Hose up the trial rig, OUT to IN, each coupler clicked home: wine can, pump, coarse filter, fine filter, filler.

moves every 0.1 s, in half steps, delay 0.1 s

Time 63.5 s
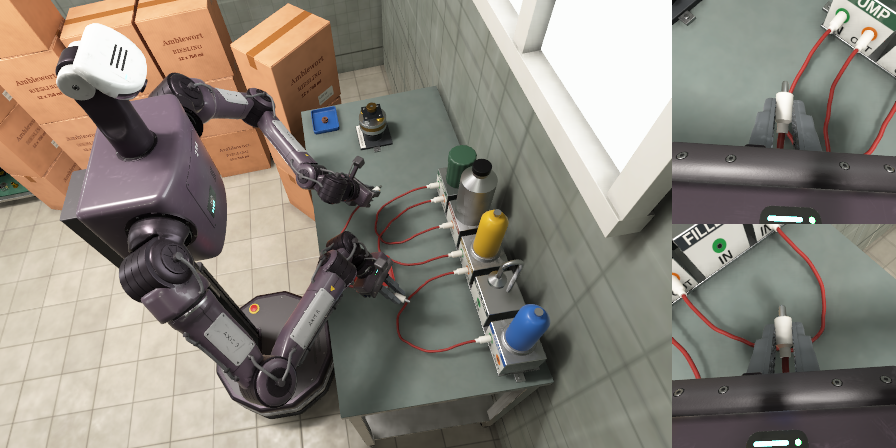C557 R511772362560573467453499412016e441717299 L498773451550573546567499426016e414716494

B504451500
B504446500
B504443500
B504443501
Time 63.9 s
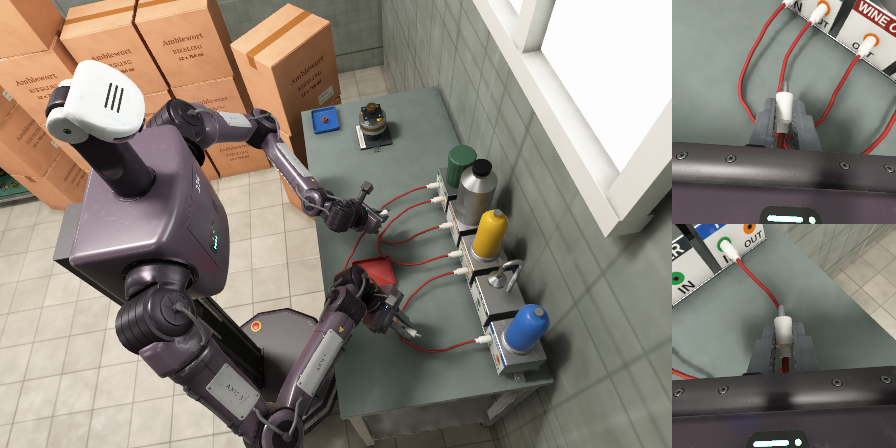C557 R516773338560573468453499412016e445717278 L504773427550573546567500426016e418717473

B504446501
R498498502 B504450500
B504456500
B503465500
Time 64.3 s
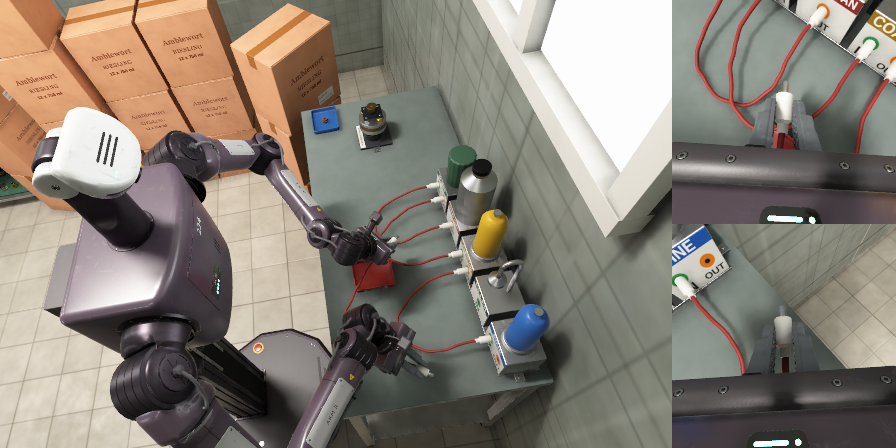C557 R521773315560573468454500411016e451717255 L508773404550573546568500426016e423716449

B502475500
B501486500
hold
hold
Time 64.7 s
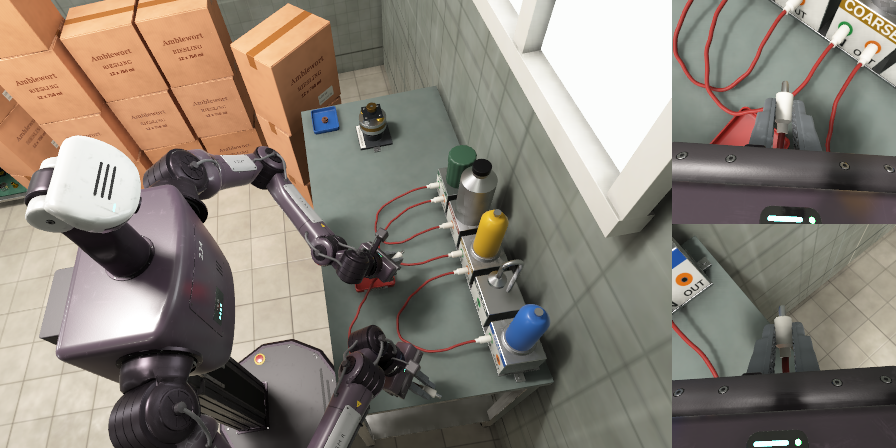C557 R524773305560573468454500411016e454717243 L511773394550573546568500426016e426716438

hold
hold
hold
hold
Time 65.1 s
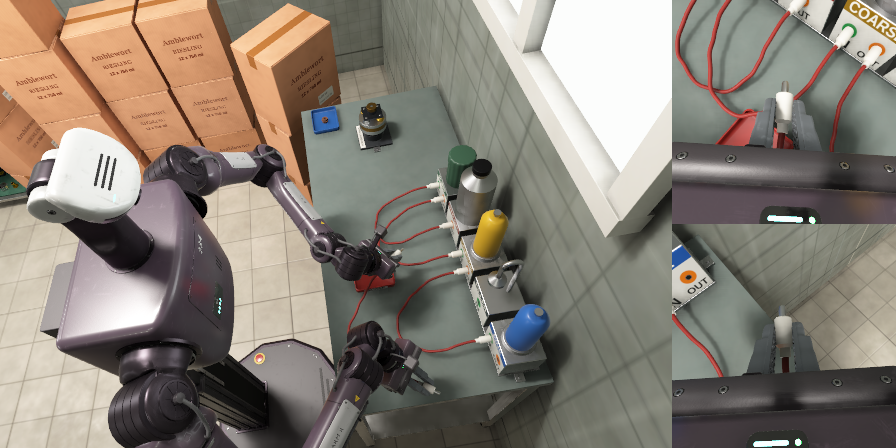C557 R523773307560573468454499411016e454717243 L510773396550573546568500426016e426716438

hold
hold
hold
hold
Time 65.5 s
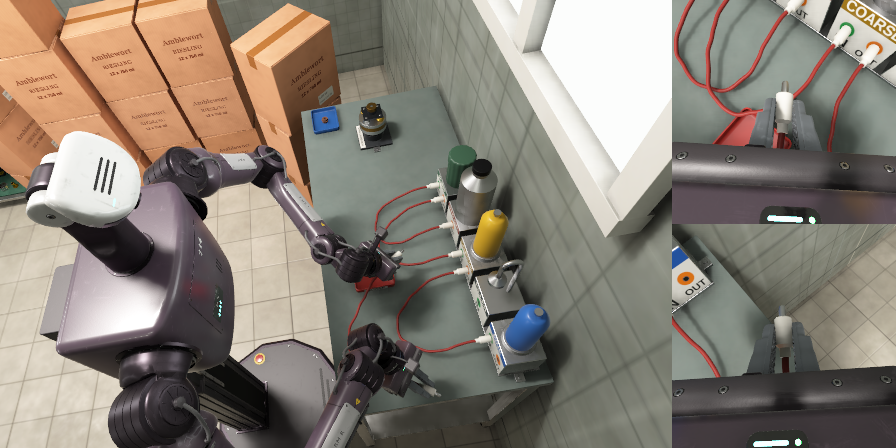C557 R523773306560573468454499411016e454717243 L510773395550573546568500426016e426716438

R511498508500492500500 L514498488500506500500
R526498516500484500500 L532498474500516500500
R541498522500478500500 L548498460500524500500
R550498529502472500500 L561498452500528500500
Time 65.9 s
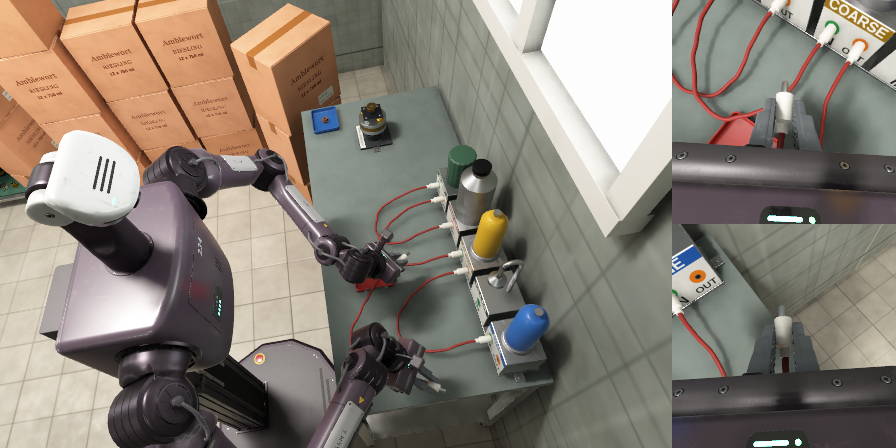C557 R527773309563573473461499408016e455716244 L515773392554573542562500421016e427718436

R556498534502466500500 L568498445498530500500
R557500536502466500500 L573498444498532500500
R561500537502468498500 L575500442500532500500
R561502537500468500500 L577502438500530498500
